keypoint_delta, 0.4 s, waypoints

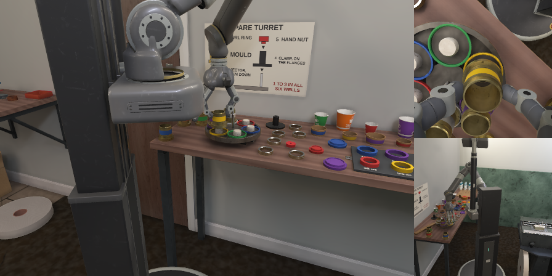R 41 329 1042, 0 100 0, -97 0 -24, 43, tips 0 -35 176, 30 100 174, 0 32 178, -30 96 176. Base. Camera 458, -1 39 92, 100 1 0

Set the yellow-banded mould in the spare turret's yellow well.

R500505498484501499512501506t500529490i500494502m500457481r500500500 B500500500
